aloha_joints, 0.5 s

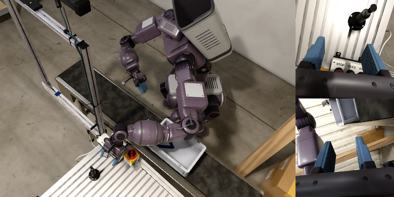R joints 98 19 -61 109 80 -41 -110, 463 278 130, -39 87 -31, 13 -28 -95, 40. L joints 7 88 40 90 -120 74 53, 659 722 147, 35 43 -83, 77 -64 0, 70. Torso joints 56. Camera 555 1171 1346, -8 -56 -82, -100 5 6
[0.123, 1.532, 0.704, 1.576, -2.090, 1.298, 0.928, 0.74, 1.704, 0.327, -1.068, 1.899, 1.403, -0.712, -1.920, 0.43, 0.056]

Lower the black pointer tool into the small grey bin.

[0.234, 1.613, 0.479, 1.443, -2.010, 1.140, 0.866, 0.74, 1.705, 0.327, -1.068, 1.898, 1.403, -0.712, -1.920, 0.43, 0.056]
